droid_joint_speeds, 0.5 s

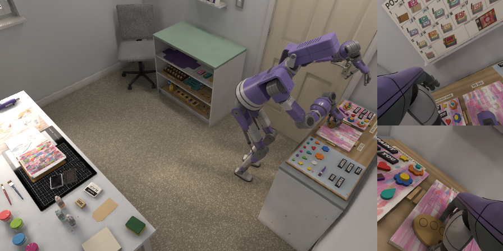R joints 75 -3 -72 90 6 -103 83, 479 118 48, 0 0 -100, 98 -21 0, 36, tips 15 11 125, 15 80 125, 6 44 67, -10 41 59. L joints 117 44 -46 118 71 -114 60, 477 162 399, 0 0 -100, -100 0 0, 96, tips 15 12 123, 21 -106 124, 4 -106 125, -13 -107 122. Torso joints 397. Base. Camera 321 -1618 1440, -37 59 -72, 84 54 1

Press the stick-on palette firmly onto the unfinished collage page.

[0.00, 0.00, -0.01, 0.00, 0.01, 0.00, 0.01, 0.54, -0.001, -0.014, 0.000, -0.001, 0.022, 0.000, 0.000, 0.000, 0.000, 0.000, 0.000, 0.000, 0.00, 0.00, 0.00, 0.00, 0.00, 0.00, 0.00, 0.00, 0.000, 0.000, 0.000, 0.000, 0.000, 0.000, 0.000, 0.000, 0.000, 0.000, 0.000, 0.000, 0.000, 0.000, 0.000, 0.000]
